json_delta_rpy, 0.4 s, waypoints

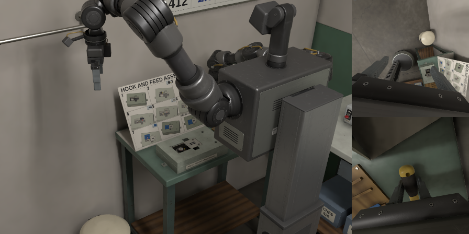R 657 -294 28, 0 1 -100, 96 -28 0, 33. L 345 495 547, 0 0 -100, 86 -51 0, 110. Base. Camera -824 1043 1169, 69 -51 -52, -58 -81 2

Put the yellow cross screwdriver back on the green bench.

{"right": {"position": {"x": 0.4, "y": -0.5, "z": -19.3}, "rotation": {"roll": -0.3, "pitch": -0.2, "yaw": 0.0}, "grip": 0.00}, "left": {"position": {"x": -0.5, "y": 0.0, "z": 0.1}}}
